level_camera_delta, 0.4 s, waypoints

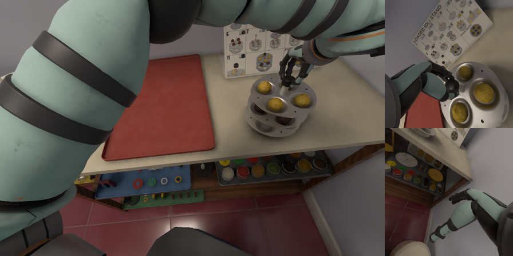R 447 428 -59, -9 99 -5, 37 8 92, 81, tips 13 -10 103, 18 89 104, 3 90 105. L 231 297 351, 0 100 0, 14 0 -99, 23, tips 13 -22 104, 20 -58 105, 6 -58 105. Base. Head 22 41. Camera 473, -8 81 58, 100 9 0

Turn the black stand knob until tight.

R500500500 L500500499500542500485t501484495i499508498m499508497 B500500500
